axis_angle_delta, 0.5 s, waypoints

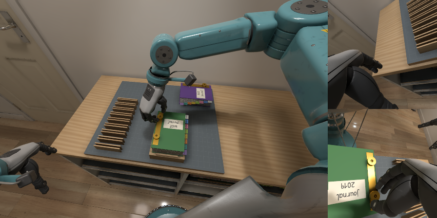R 447 -128 130, 9 -32 -94, -25 91 -33, 23, tips 15 28 124, 23 66 125, 6 66 125. L 411 237 102, -8 0 -100, -100 0 8, 96, tips 15 12 123, 21 -106 124, 4 -106 125. Base. Head -23 50. Camera 176 -30 507, 59 -25 -77, -39 -92 0

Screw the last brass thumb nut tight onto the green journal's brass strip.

right position: 0.1 -0.2 -0.2; rotation: 0.08 0.10 0.99 66.3; thumb: 0.0 0.0 0.0; index: 0.0 -0.1 0.0; middle: 0.0 0.0 0.0
left position: 0.0 0.0 0.0; rotation: 0.18 -0.97 -0.17 0.2
base: 0.0 0.0 0.0
head: 0.1 0.0
